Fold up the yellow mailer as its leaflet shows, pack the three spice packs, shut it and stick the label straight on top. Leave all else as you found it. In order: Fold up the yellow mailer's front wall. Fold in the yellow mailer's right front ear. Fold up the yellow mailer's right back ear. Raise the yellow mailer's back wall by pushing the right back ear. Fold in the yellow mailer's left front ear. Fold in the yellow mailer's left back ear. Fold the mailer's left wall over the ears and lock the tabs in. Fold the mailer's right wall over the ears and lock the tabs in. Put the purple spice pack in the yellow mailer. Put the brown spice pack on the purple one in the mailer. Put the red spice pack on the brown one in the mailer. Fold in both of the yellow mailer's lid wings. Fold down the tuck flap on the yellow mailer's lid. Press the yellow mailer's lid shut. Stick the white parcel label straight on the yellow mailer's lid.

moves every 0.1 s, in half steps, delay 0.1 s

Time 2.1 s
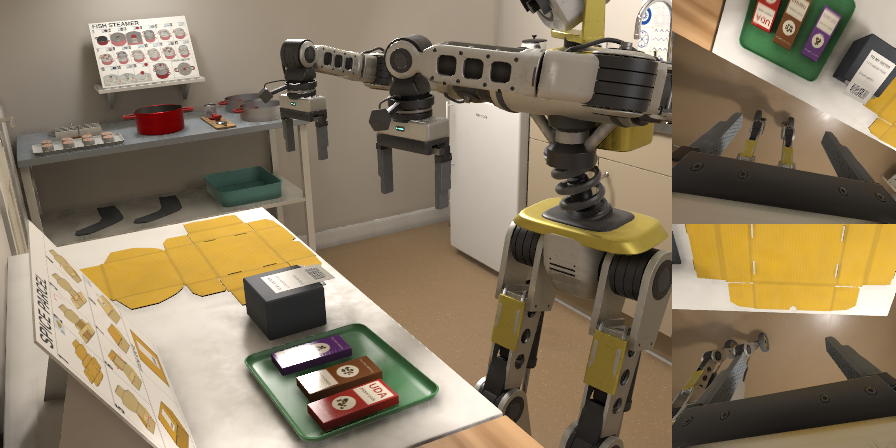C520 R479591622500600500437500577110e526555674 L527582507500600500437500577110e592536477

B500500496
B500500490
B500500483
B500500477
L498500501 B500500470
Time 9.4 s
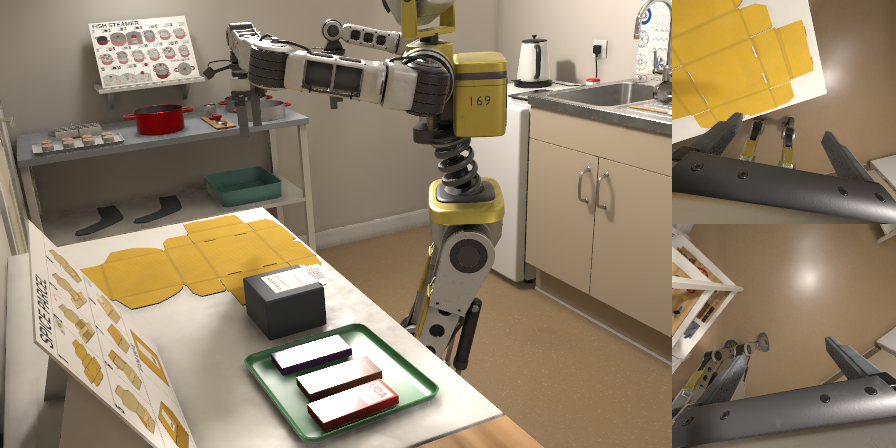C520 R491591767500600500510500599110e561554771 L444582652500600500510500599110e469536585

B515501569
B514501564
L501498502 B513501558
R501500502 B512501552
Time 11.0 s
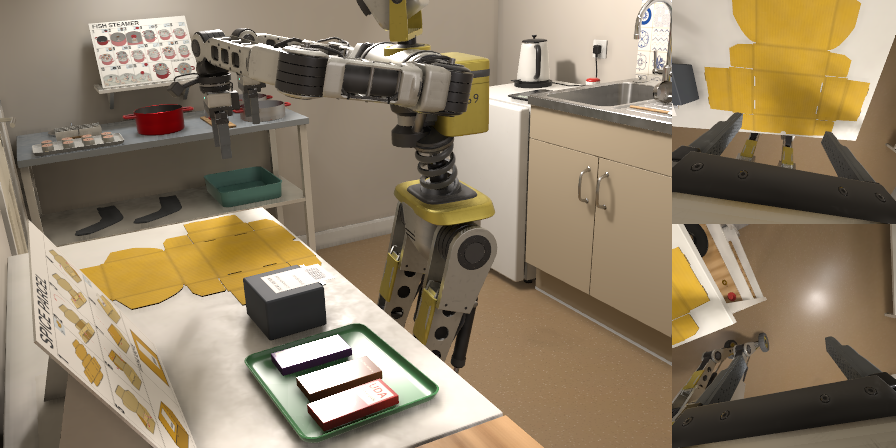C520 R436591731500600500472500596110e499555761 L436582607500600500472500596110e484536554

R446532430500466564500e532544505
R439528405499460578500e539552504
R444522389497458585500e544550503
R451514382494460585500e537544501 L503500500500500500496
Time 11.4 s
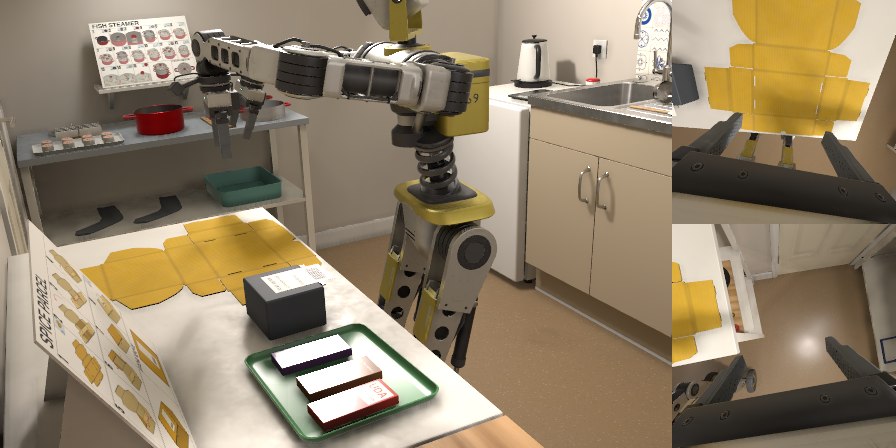C520 R425597718458591497455482587110e505562761 L436582607500600500472500596110e484536554

R466512394493466575500e525542496 L523504507496496501500
R477510411493472565500e517544492 L548508515493490501500
R482512420495472561500e509552485 L570512523488484502493
R483514421502468563500e513580474 L592518534485476504500
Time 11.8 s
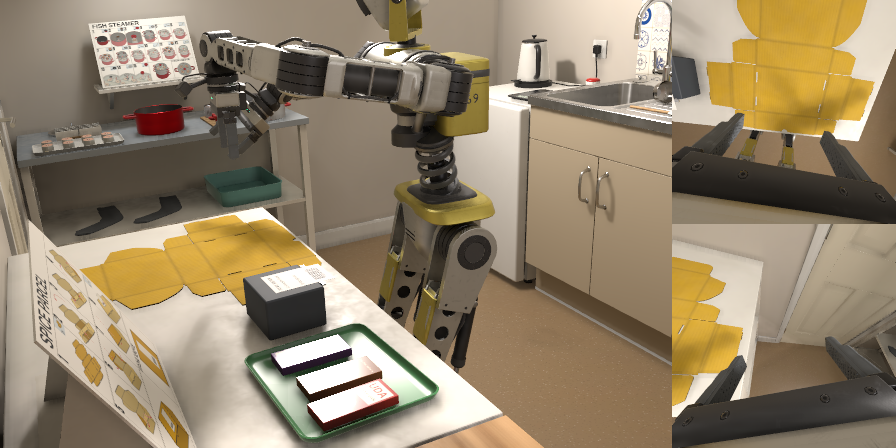C520 R417600696420556480451457576110e510571760 L441583608499600497468502595106e485536553

R485512414507462563500e520606458 L608526541485468510489
R492508401515452563500 L606534543489458512500
R503508389522440562500 L592546531494448512485
R516510379527430555500 L565562507503432507500
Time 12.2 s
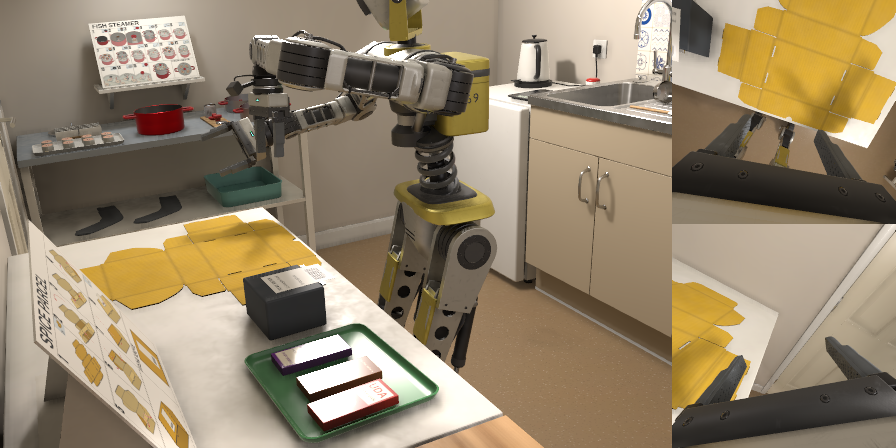C520 R413602678411518457457432560110e512590753 L462588616495599487447509584088e485533554

R526510379532424546500 L541570485511420501485
R529510392533428535500 L529564479513422500500
R529512412536434525500e402450499 L527552486510428500500
R526512427538440518500e406448491 L529546495508434501486
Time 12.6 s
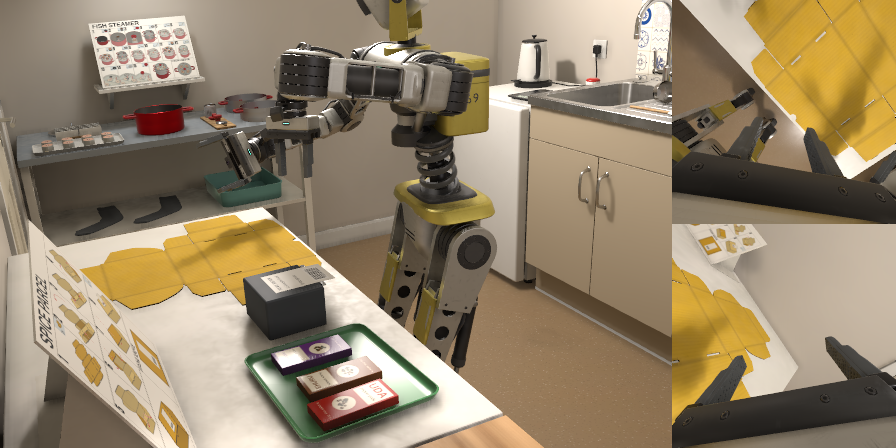C520 R417604652441505419464409520110e500593748 L473602614498599489411503545058e485538550

R519514441540448514500e417454483 L533542496506442501500
R514514450542454510500e428472471 L536540500506446501500
R514516447546454512500e431496453 L536548500506442501486
R511518434557452516500e418504427 L531566491509432498500
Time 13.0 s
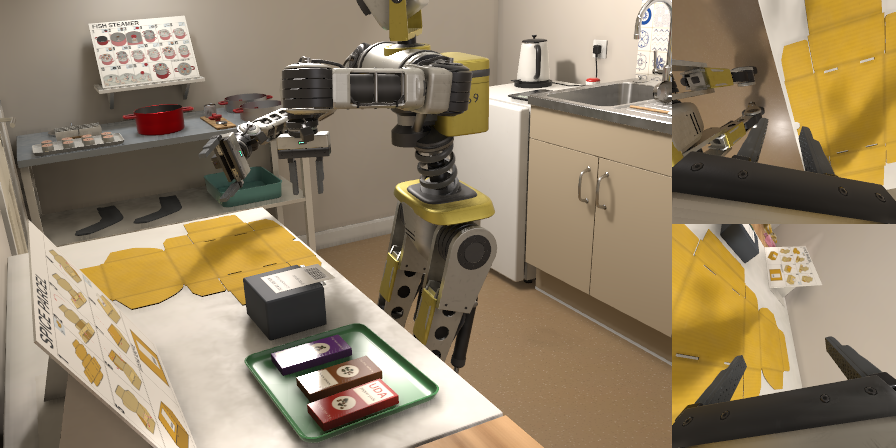C520 R422607638475526407474405481110e482585745 L480612614501600494400501502044e486543546

R508524424568452520500e402492401 L523580484512430498500
R508534411574452525500 L513584487507456499500
R515544403577450528500 L505578496
R517554404579454528500 L500560500
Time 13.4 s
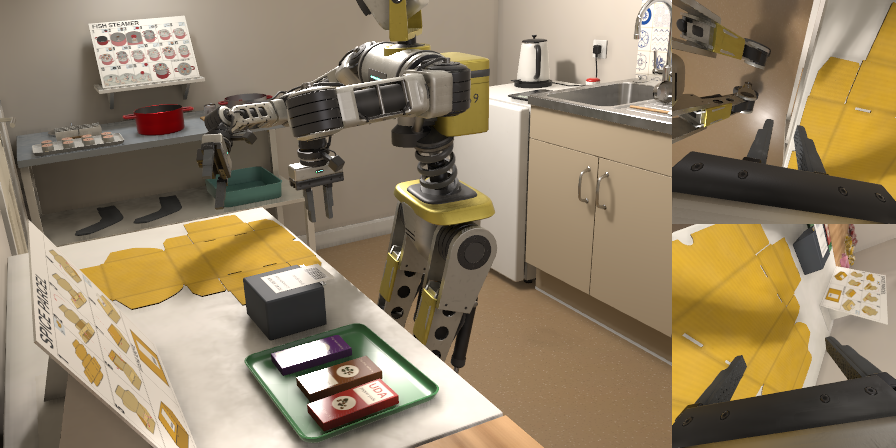C520 R424612622500565424502424435110e462583724 L485628611503600501409504460030e489554541

R518558408583460526500 L500538500e497514505
R521550424582468519500 L500518500e497502505
R520540442578476514500 Le500502500
R515548467553486509500
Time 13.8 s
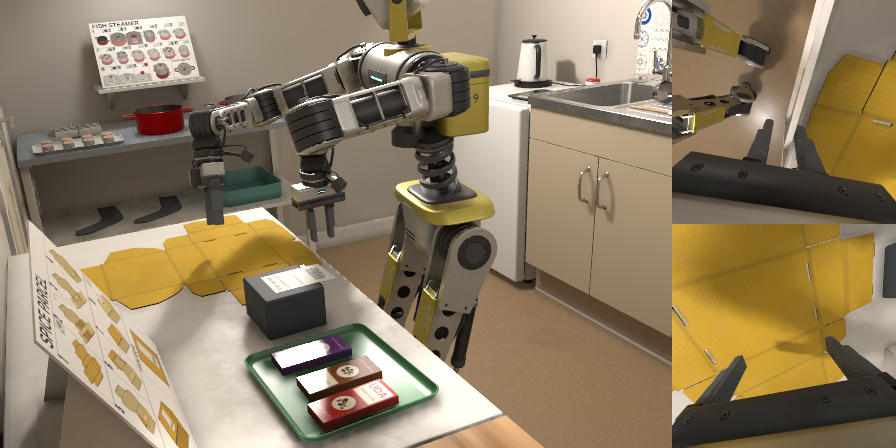C520 R427624603503597476535477409110e448574684 L485637611503600501409503459030e488558543

R507564487521496504500
R501570502
R501556502
R503542497
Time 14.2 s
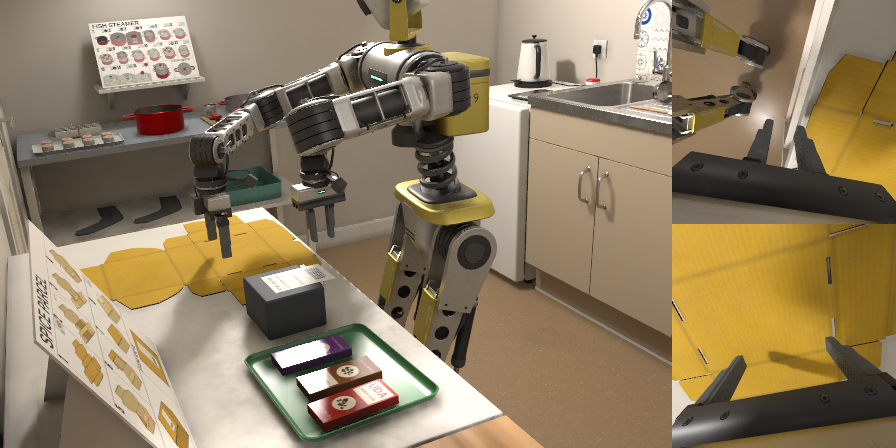C520 R429636599500600501541500409110e452574666 L485637611503600501409503459030e488559542

R503534497
R500522500
hold
hold
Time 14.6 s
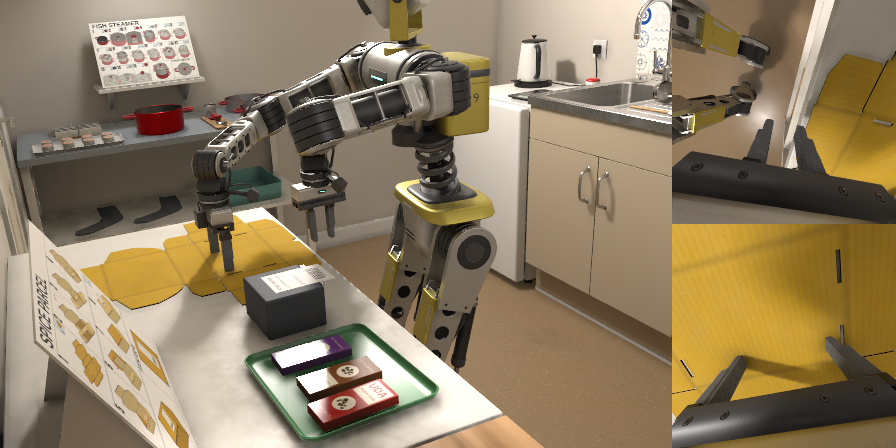C520 R429642598500600500541500409110e453576665 L485637611503600501409503459030e488559542

hold
hold
R500518500 L496514501
R500524500 L493528501
L490530498
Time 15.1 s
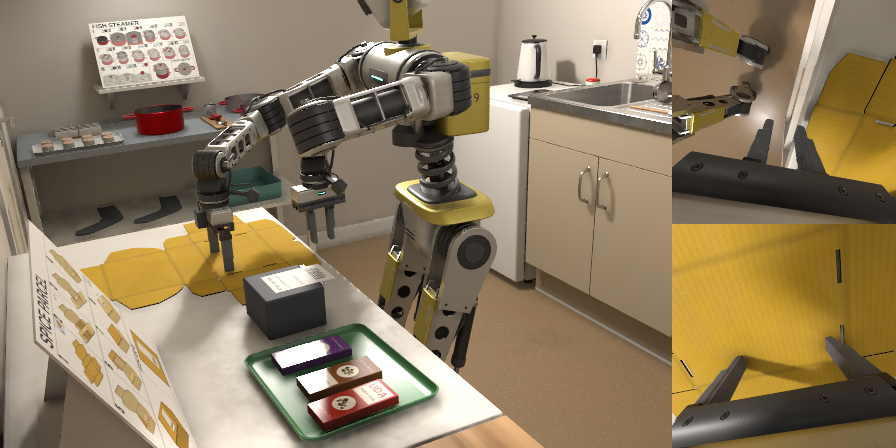C520 R429642598500600500541500409110e453576665 L485639612503600501409503459030e488559543

R498526501 L488522494
L482512491
L478504489
hold
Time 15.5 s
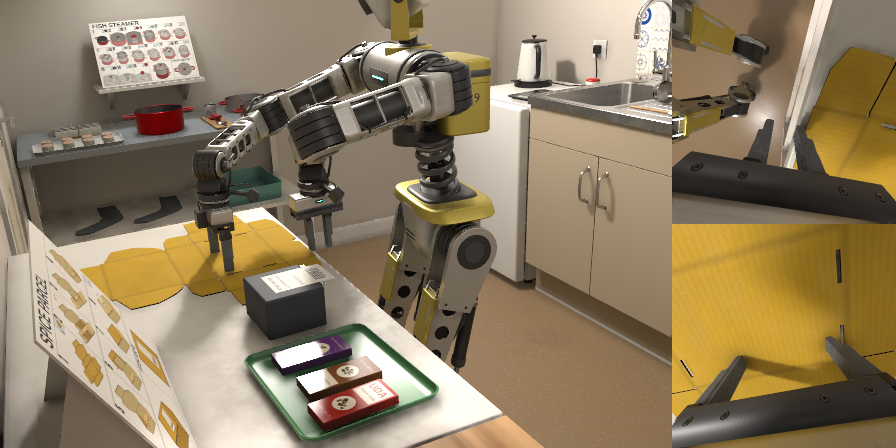C520 R429642598500600500541500409110e453576665 L483642611503600501409503460030e488562543

L487502493500498500500
L487492493
L485482491
R501526502 L484472493
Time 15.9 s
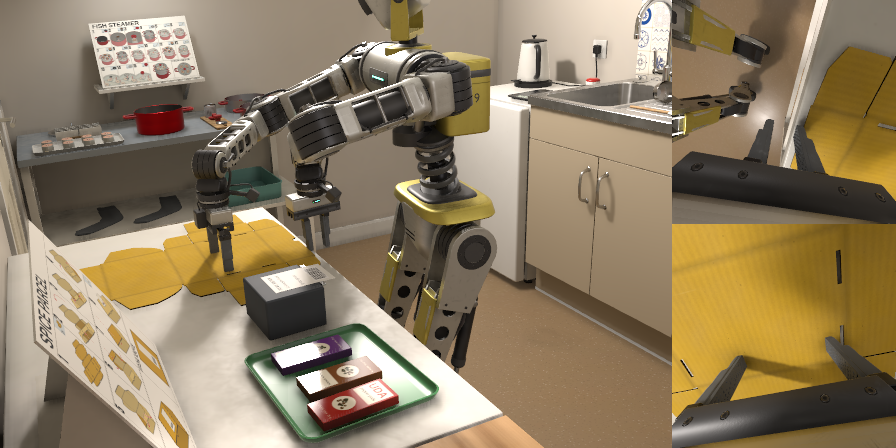C520 R429642598500600500541500409110e453576665 L482641610504600502409505459029e489562542

L481468492
L478468492
L474468490
L470470488498500507500
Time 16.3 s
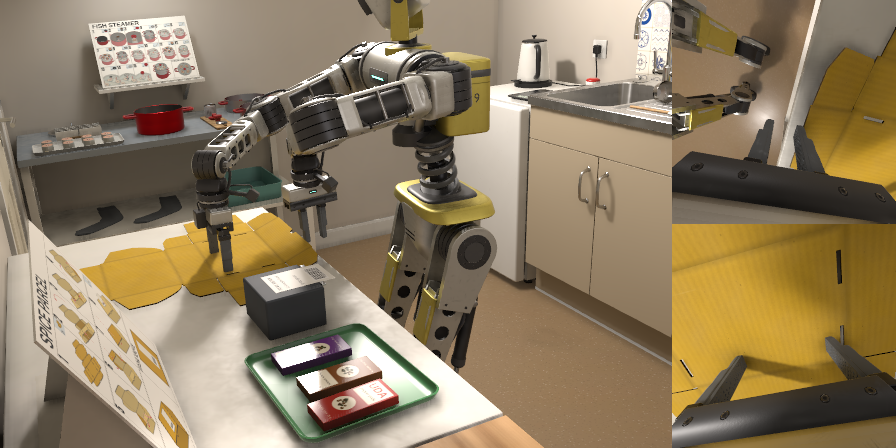C520 R429642598499600500540500408110e453576665 L481635609505600502409505459029e489558541

L467474488494500515500
L477480490484500534500
L485486494474500554500
L488506494476502563500
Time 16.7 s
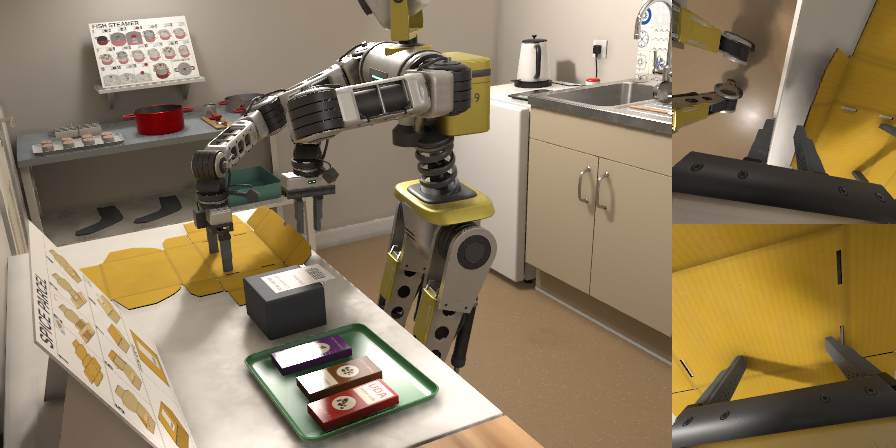C520 R429642598499600500540500409110e453576665 L477630608488599494410487459030e488554542

Re503512500 L490526498483504562500e470520555
L494540499493506552500e478540549
L496540501497508538500e487546538
L481522489502506522500e500514503
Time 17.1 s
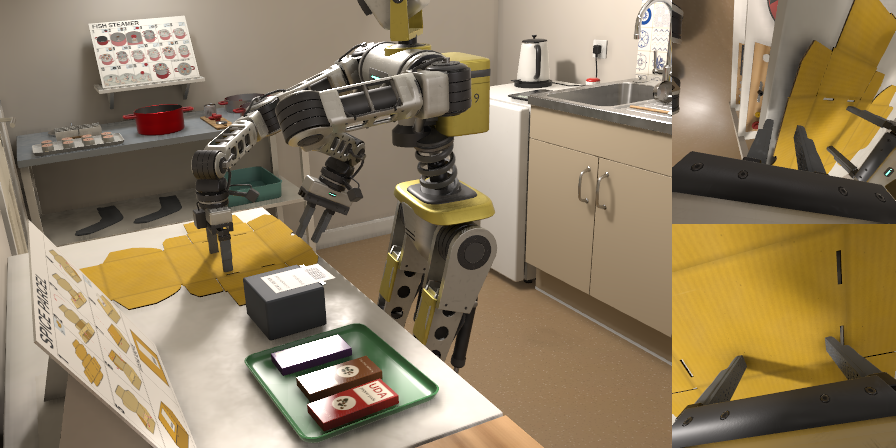C520 R429642598499600500540500409110e453576665 L476636608449585486422448465030e483557553

L465498479506506511500
L467478478507506505500
L476468486507506502496
L474468487509504498500
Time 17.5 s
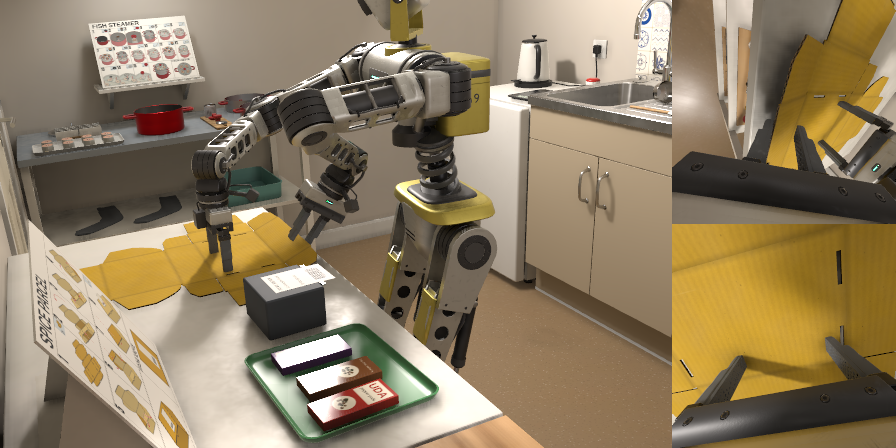C520 R429642598499600500540500409110e453576665 L471635605442581492425443466031e484556550

L470474485511504494496
L468486482515504483500
L463498483520504471495
L465508485526502459500e537458460
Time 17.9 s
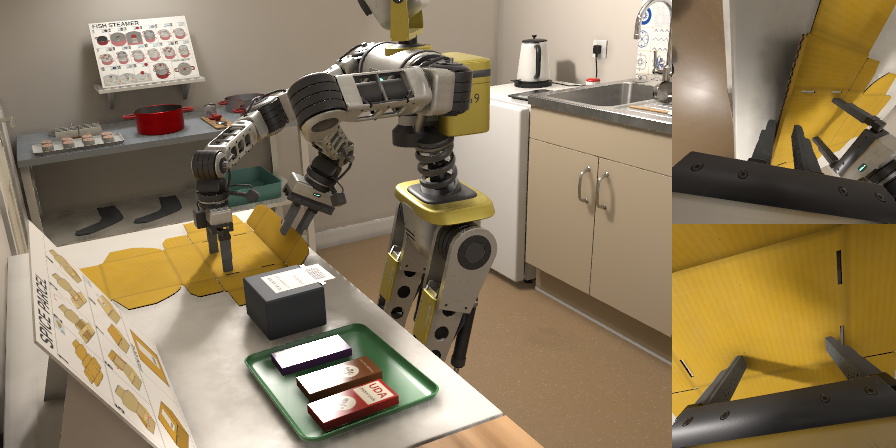C520 R429642598499600500540500409110e453576665 L466630602450586501419454464019e490548540

L467512488528500452496e529474472
L471510493526500453500
L478506498524500460497
L487502500517500473500
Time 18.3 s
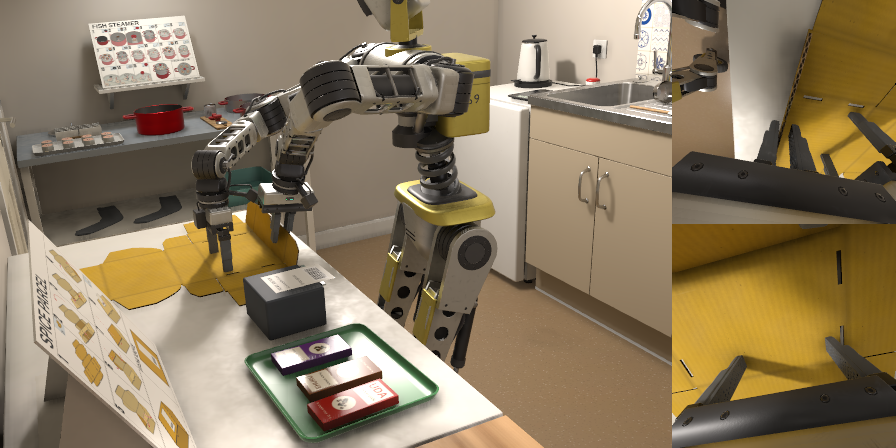C520 R429642598499600500540500409110e453577665 L461632600481596518409490460013e496542533

L498502504508500488487
hold
L503502503502498496500
L503504503
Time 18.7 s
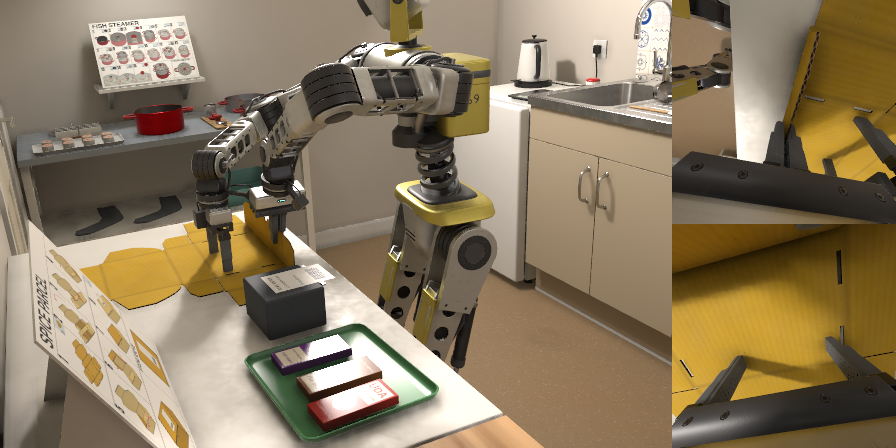C520 R429642598499600500540500409110e453577665 L460632600488597523409498459003e496543533

L503506503
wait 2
R504508505 L498504501
R504490512500500497482 L496502498503500495500
R500470551500504497500 L496500498
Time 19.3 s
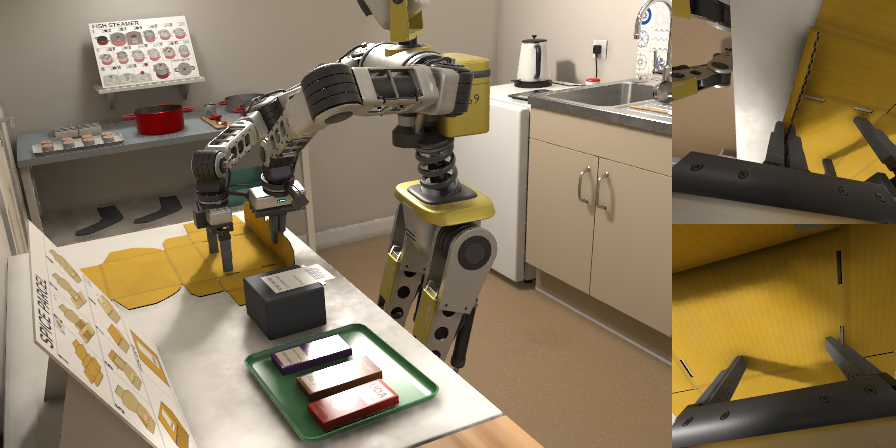C520 R429642598499600500540500409110e453577665 L460632600489597523409499459003e496543533

R493452593498510501482
R492450617500514500500
R494452620500516500482
R493452619500516500500 L489502509500506497500
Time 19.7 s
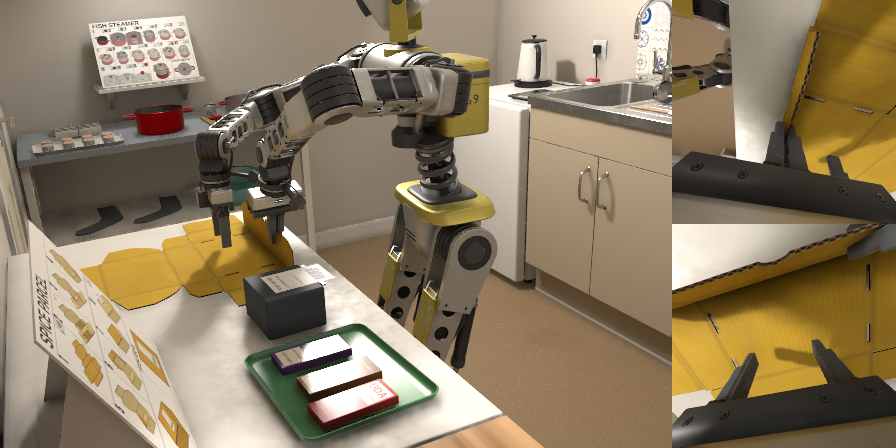C520 R428634615500600500535500406075e448574684 L460632600490597524409501459003e496544532

R494450620500514497481 L478502518500512497500
R499452619500514497500 L466502528502520499500
R510458618502512499479 L460502530500524500500
R539470609502508499500 L461500529500520500500
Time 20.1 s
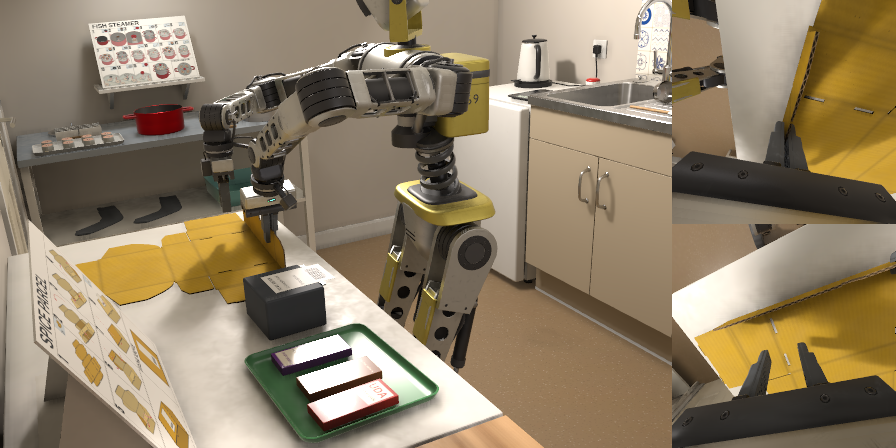C520 R428623640500600499524500403038e450569709 L455632603493597525406501466003e493545536

R568484600502504499483 L472502523502516499500
R576510588 L484504513
R566538573 L495506504500504500500
R537564542 L500506500
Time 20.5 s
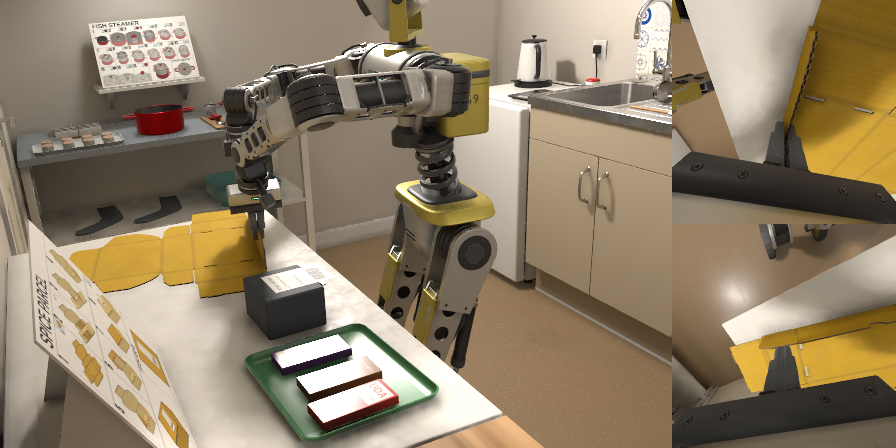C520 R440620662499600500520500402000e460567731 L449632608496597525403502478003e489548541

R506576513
R478552502
R462518500
R455502498
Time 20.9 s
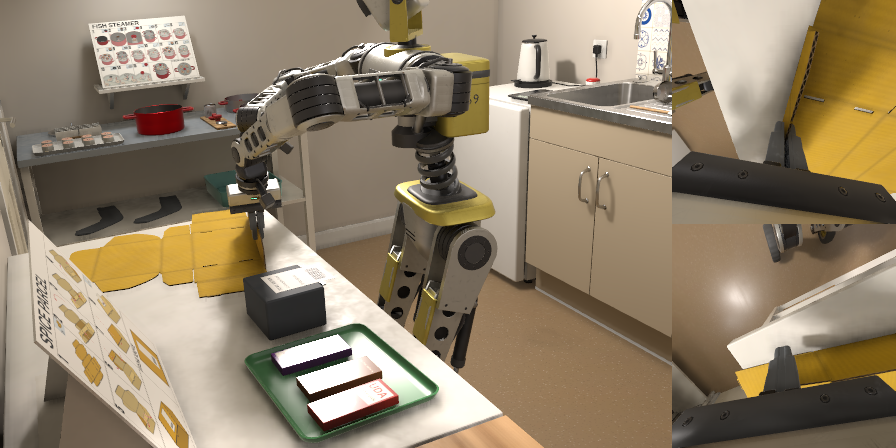C520 R443633667500600500520500402000e464570735 L449632608495597525402501478003e489548541

R457500494
R457498485
R457498475
R460500460
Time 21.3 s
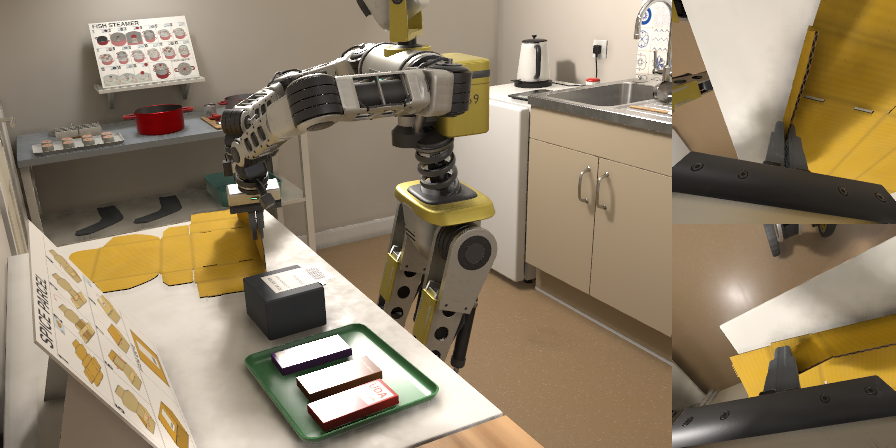C520 R434633666500600500521500402000e461571732 L449632608495597525403501477003e489548541

R467500450498500501500e473504450
R480500444494500499500e478502456
R493500447490500498500
R507504448485500497500
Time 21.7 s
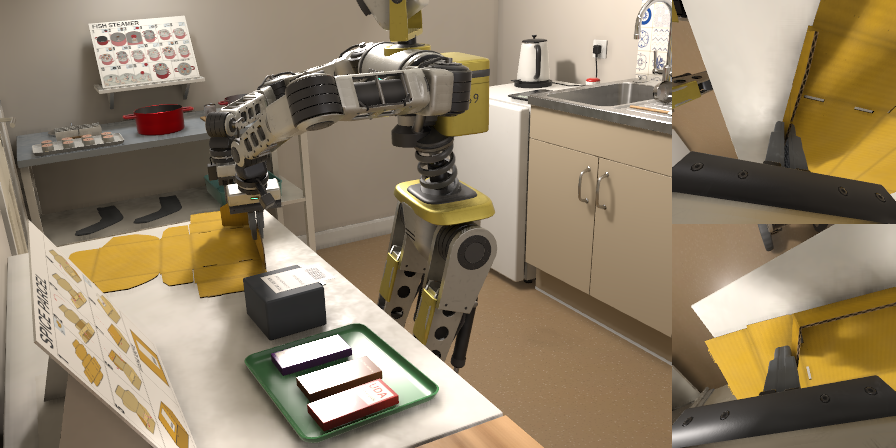C520 R427633656500600499521498402000e456572722 L449632608495597525403501477003e489548541

R519502447479500496500
R526502453479500496500
R534502462481500495500
R536500474483500495500
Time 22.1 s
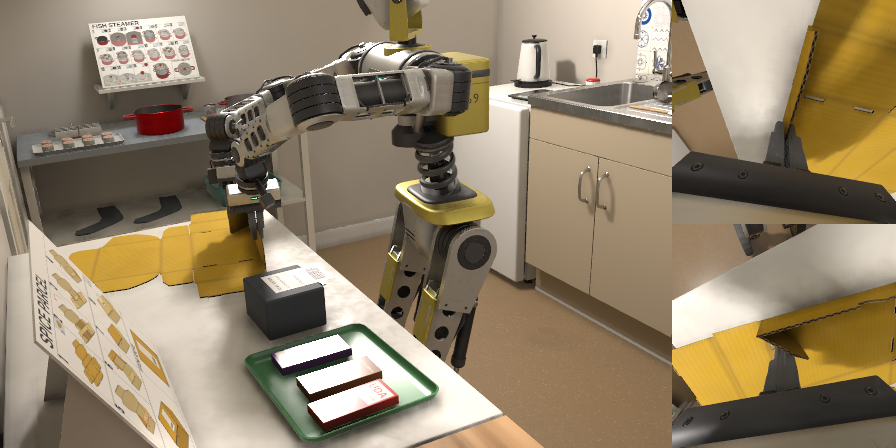C520 R430633645503599486520485403000e455574720 L449632608495597525403501477003e489548541

R535500482485500497500
R531500491490500498500
R525500496496500498500
hold
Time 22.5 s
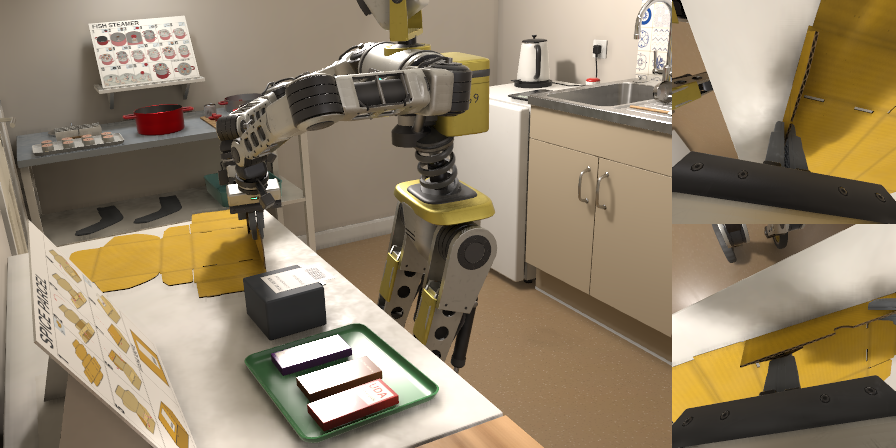C520 R437633641505597475520475405000e458576723 L449632608495597525402501478003e489548541

R503502500
R478502508508500501500
R451502519515500503500
R444502535521500504500
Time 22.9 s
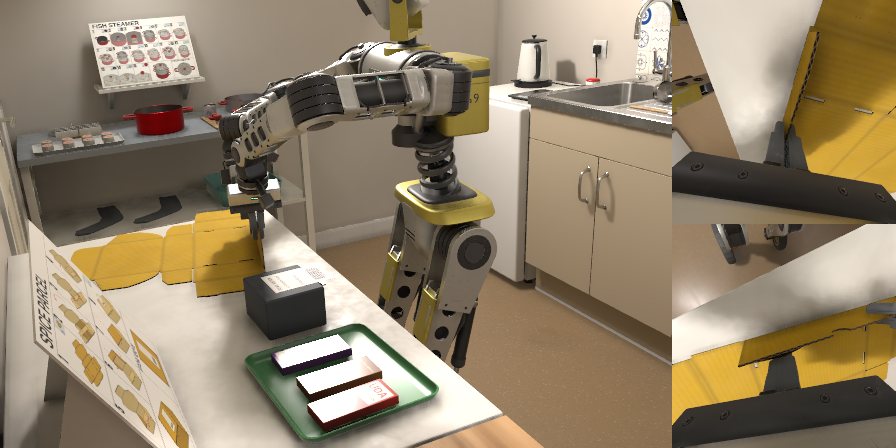C520 R437633642505597477520477405000e457576722 L449632608496597525402501479003e489548541

R452502552525500506500
R469500561526500507500
R485500558522500505500
R495500532513500503500
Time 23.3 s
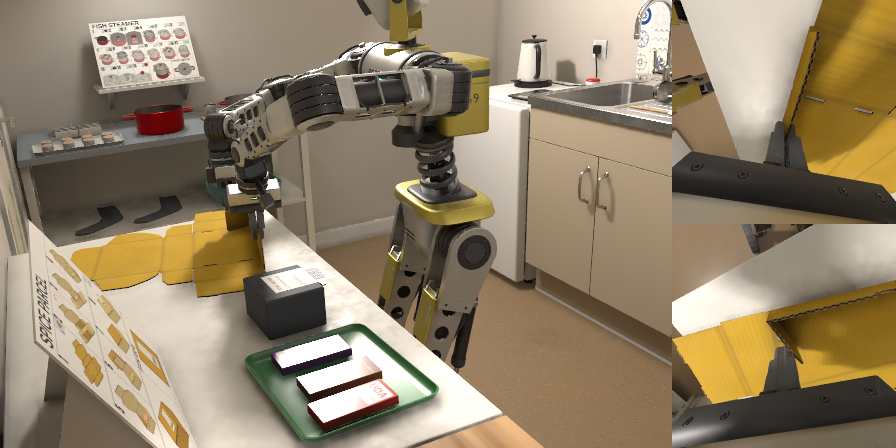C520 R427633652501600494521494402000e455573720 L449632608496597525402501479003e489548541

R498502504
R498500491
R499500498
R504500517
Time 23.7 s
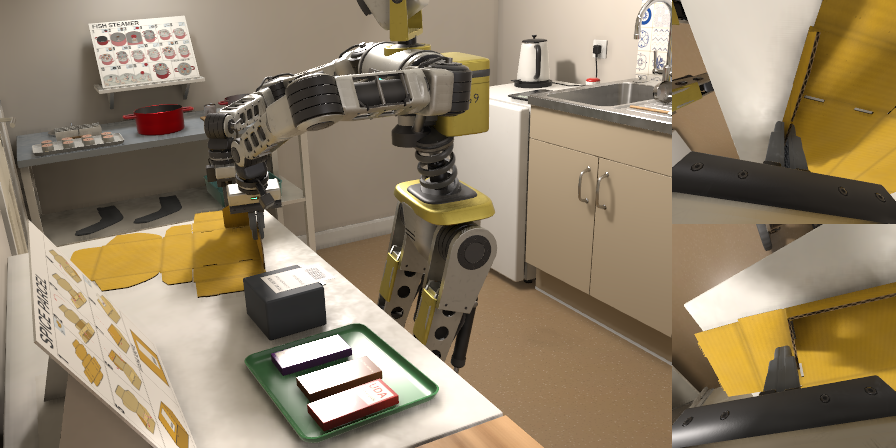C520 R426633655500600500521500402000e455572721 L449632608496597525402501479003e489548541

R499502534
R454506542503500500500
R401512543
R374514538
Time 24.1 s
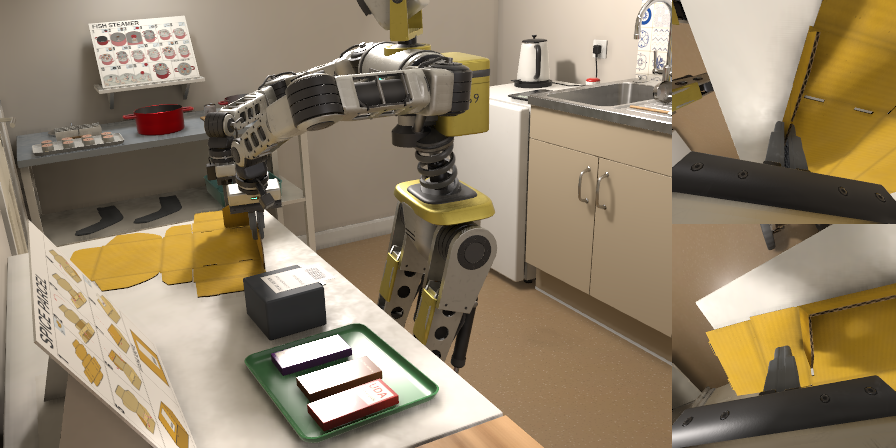C520 R423634661500600500521500402000e457572724 L449632608495597525402501479003e489548541

R376516531501500502500
R395514513
R417514495
R451510491
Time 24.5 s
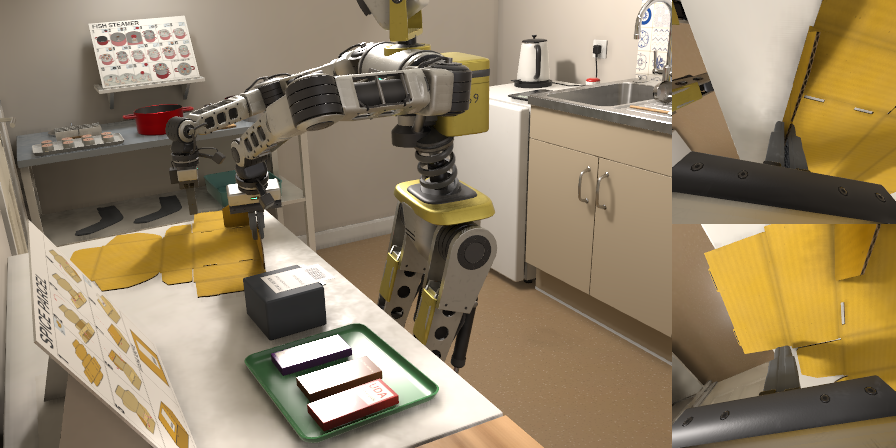C520 R398637668500600501520501402000e452572714 L449632608496597525402501479003e489548541

R482504497501500502500
R497500500
hold
R499502498
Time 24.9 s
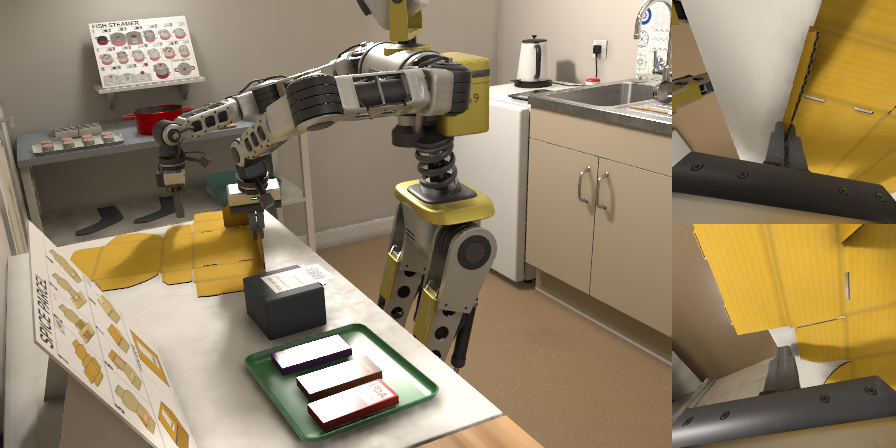C520 R392638667500600502520502402000e450572707 L449632608496597525402501479003e489548541

R499512496
R502522493
R501524492
R501518489
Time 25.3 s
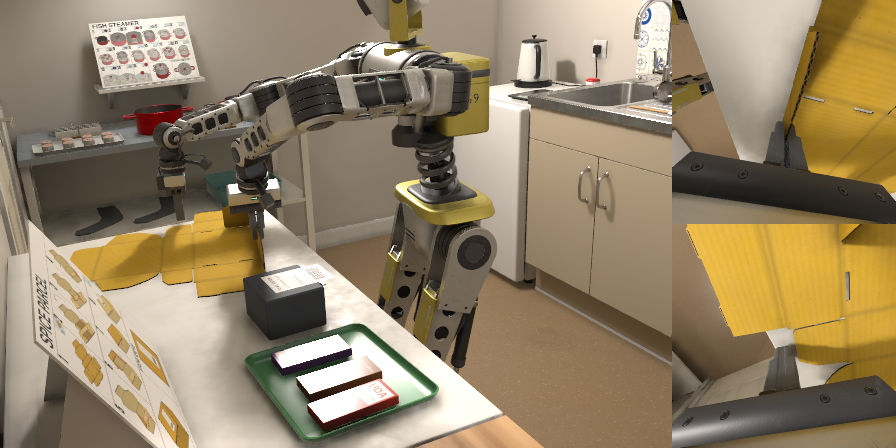C520 R392640666500600502520502402000e450573706 L449632608496597525402501479003e489548541

R505510483
R505504481
R503502485
R503500487
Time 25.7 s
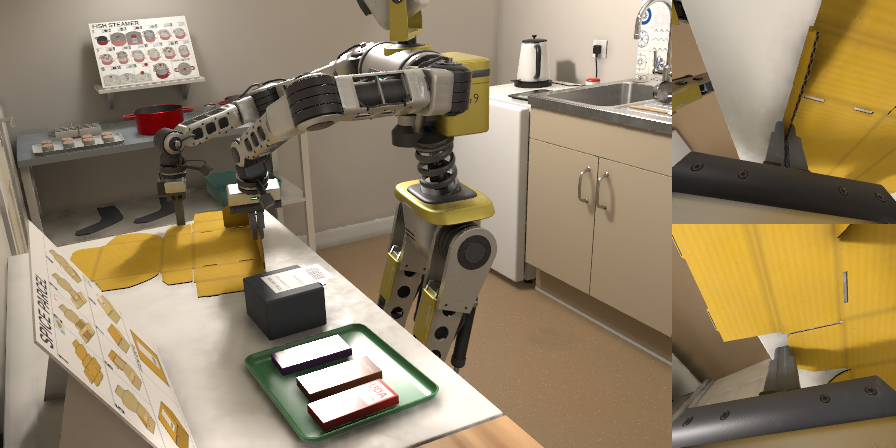C520 R393643664499600502520502402000e450574704 L449632608496597525402501479003e489548541

R504490489
R504478489
R506470485
R507470484
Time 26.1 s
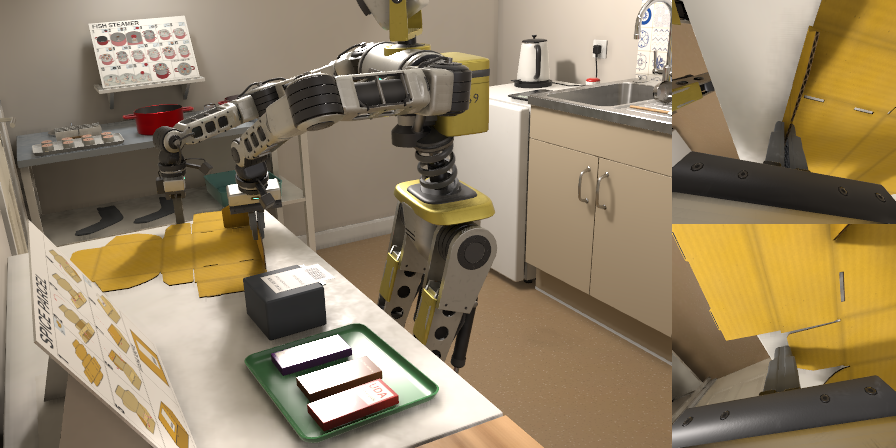C520 R392640663499600503520503402000e450573704 L449632608496597525402502478003e489548541

R508470481
R508472475
R509474472492500496500
R509476472483500495500
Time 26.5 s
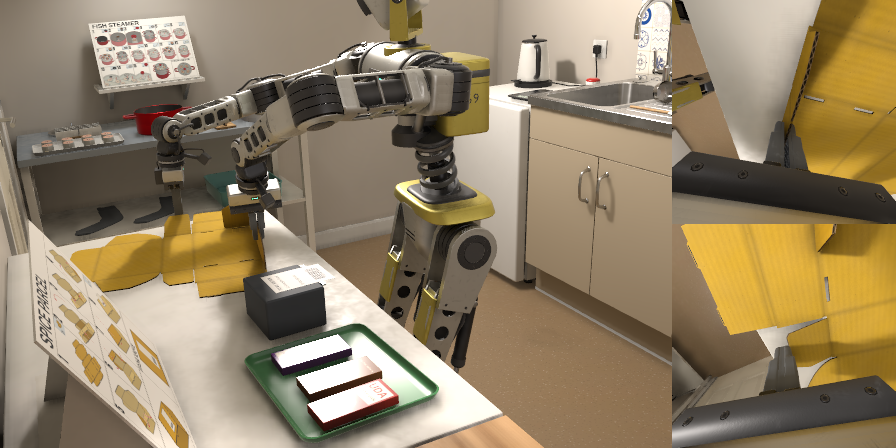C520 R393634661499600503520503402000e449570705 L449632608496597525402502478003e489548541

R505480491464498490500
R500486513445498486500
R493510536437500486500
R490536542439500488500
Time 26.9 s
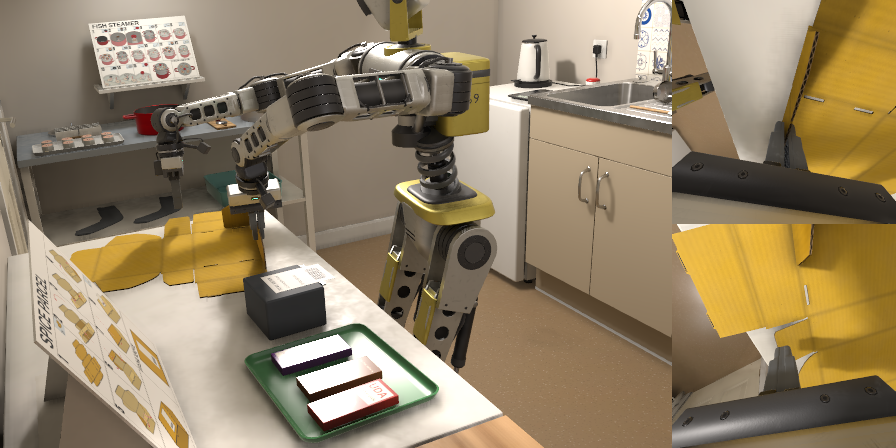C520 R394629659504598479520478404000e451571711 L449632608496597525402502478003e489548541

R491556528447500489500
R495558509458500490500
R503536482475500494500
R508508462
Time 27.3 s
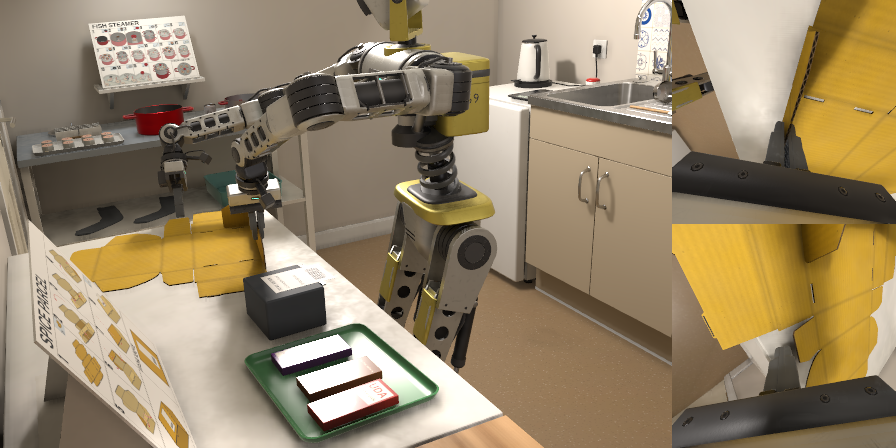C520 R392639665512581443516442420000e455580713 L449632608496597525402501478003e489548541

R507486464501500502500
R506474475507500502500
R504468479513500503500
R504470476521500504500
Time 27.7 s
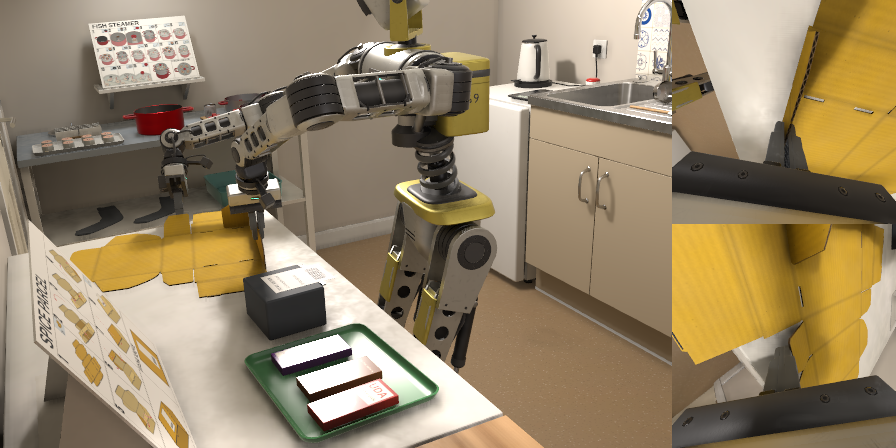C520 R394637659512580441516440422000e455580713 L449632608496597525402501478003e489548541

R503474469531500506500
R501474463538500508500
R505480458540500509500
R508486452538500508500
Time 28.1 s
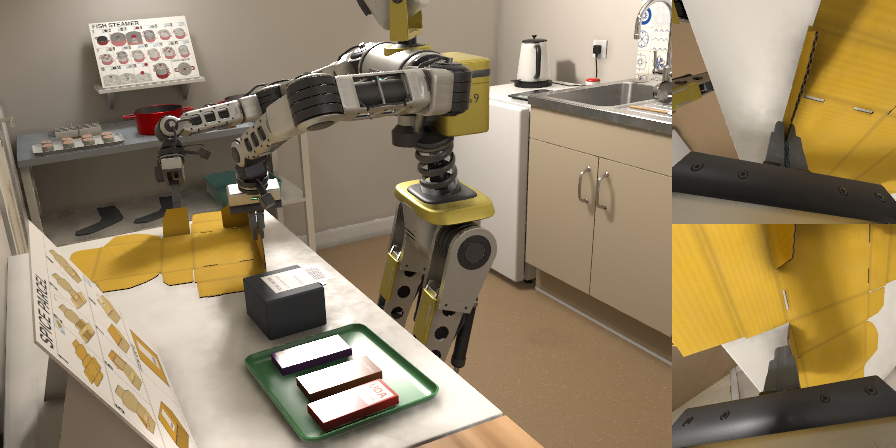C520 R395631653508591459518458411000e452575711 L449632608495597525402501478003e489548541

R511496447531500506500
R512506444524500504500
R511520447521500504500
R509530451519500505500
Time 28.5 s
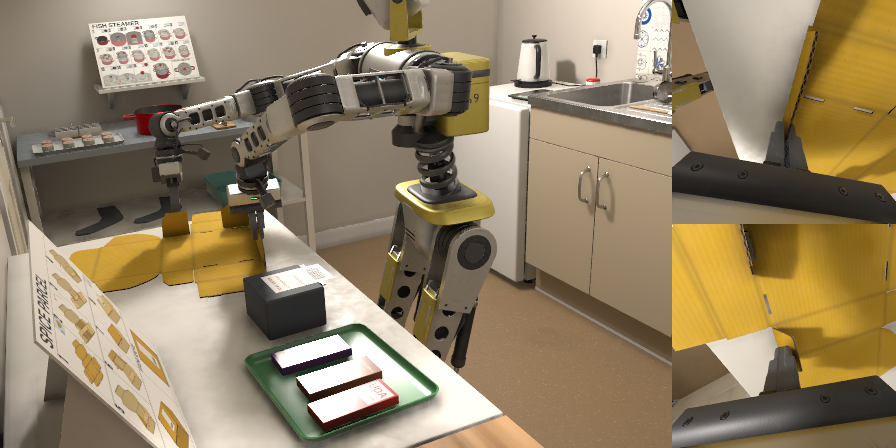C520 R397630642504598482520482404000e448571699 L449632608495597525402501478003e489548541

R507538461517500505500
R504540473514500504500
R503538485513500503500
R502532493510500502500
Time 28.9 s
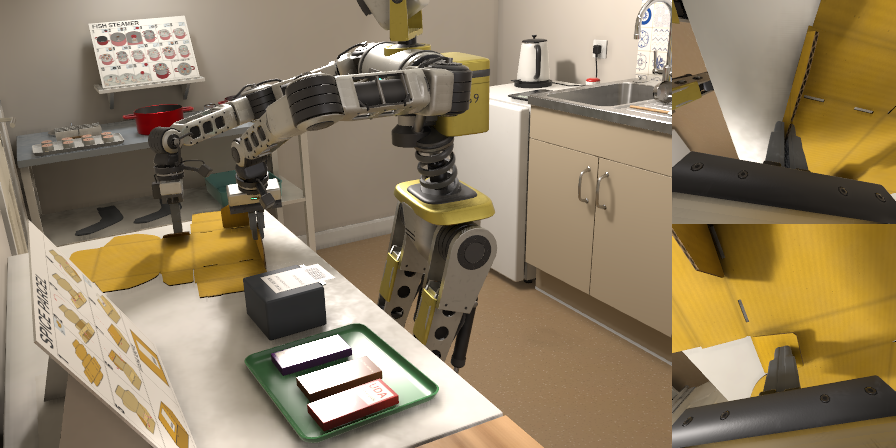C520 R398637633500600495520495402000e448572687 L449632608495597525402501478003e489548541

R500518497
R498506501500500500500
R498482510492500496500
R495456522482500494500
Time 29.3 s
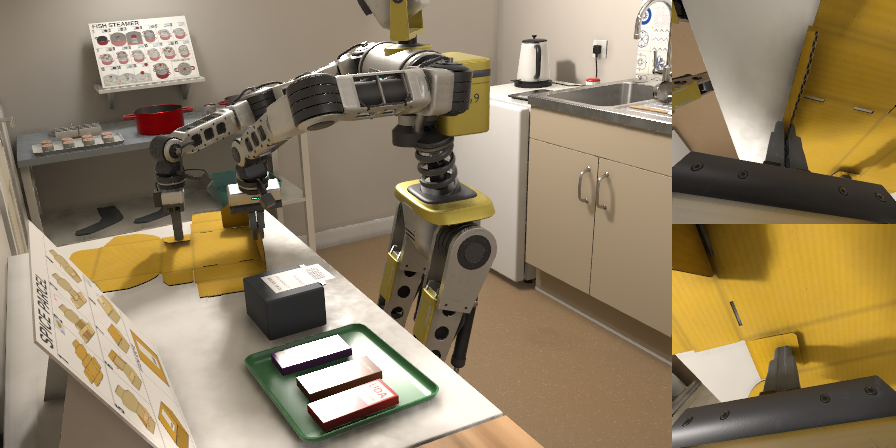C520 R398640632499600499520499402000e448573683 L449632608495597525402501478003e489548541

R490444542475500494500
R487454554475500494500
R486476563474500493500
R486492560475500494500
